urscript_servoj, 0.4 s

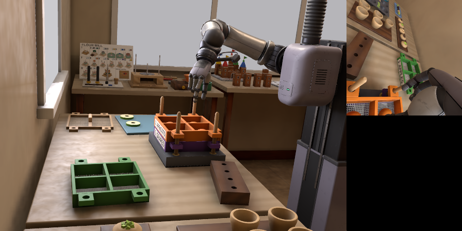R joints 111 19 78 95 -89 -51 32, 494 124 201, 1 0 -100, 67 74 1, 32, tips 13 9 105, 12 70 105, 5 36 62, -8 34 55. Torso joints 791. Base. Camera 866 1146 420, -27 -93 -25, -96 26 7
servoj([1.9402, 0.3307, 1.3576, 1.6495, -1.5609, -0.8870, 0.5588])
rq_move(154)
set_thumb([0.013, 0.009, 0.105])
set_index([0.012, 0.070, 0.105])
set_middle([0.005, 0.036, 0.062])
set_ring([-0.008, 0.034, 0.055])
set_torso([0.791])
set_base([0.000, 0.000, 0.0000])

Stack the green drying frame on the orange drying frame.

servoj([1.9408, 0.3306, 1.3578, 1.6506, -1.5605, -0.8877, 0.5601])
rq_move(152)
set_thumb([0.013, 0.008, 0.105])
set_middle([0.005, 0.037, 0.061])
set_base([0.101, 0.022, 0.1087])
